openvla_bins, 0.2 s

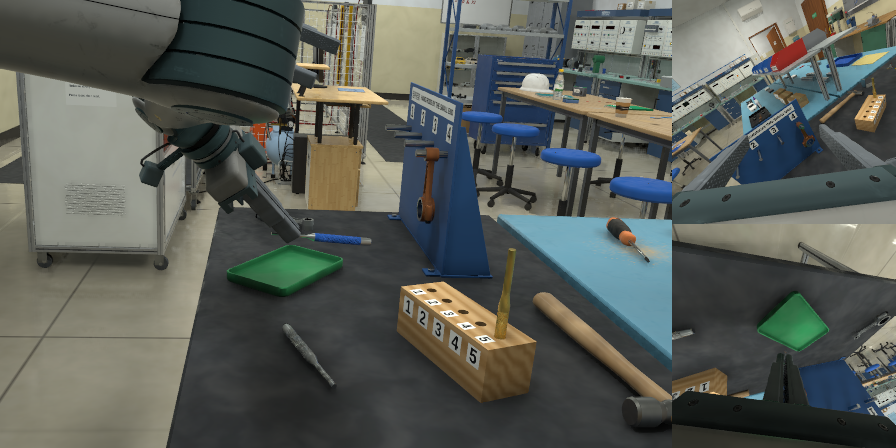R -67 8 952, 49 61 62, -17 -64 75, 3. L -25 -258 1064, 92 39 -3, -26 57 -78, 128. Camera 374, 6 -96 -28

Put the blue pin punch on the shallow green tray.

110 136 143 101 98 95 0 128 128 128 128 128 128 255
